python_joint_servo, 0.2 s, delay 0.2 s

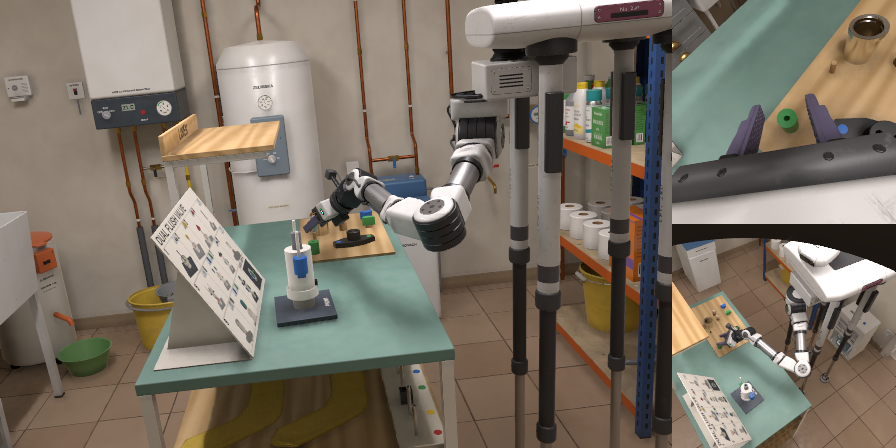R joints -72 72 103 140 143 51 -40, 677 -123 92, 63 -51 -58, -63 -78 0, 50. Torso joints 675. Base. Camera 483 1548 572, 8 -96 -28, -99 -5 -10
arm.servo_j([-1.262, 1.256, 1.792, 2.450, 2.498, 0.882, -0.706])
arm.gripper.move(0.050)
torso.move(0.675)
base.move(0.000, 0.000, 0.000)

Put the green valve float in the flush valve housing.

arm.servo_j([-1.271, 1.233, 1.828, 2.431, 2.529, 0.863, -0.691])
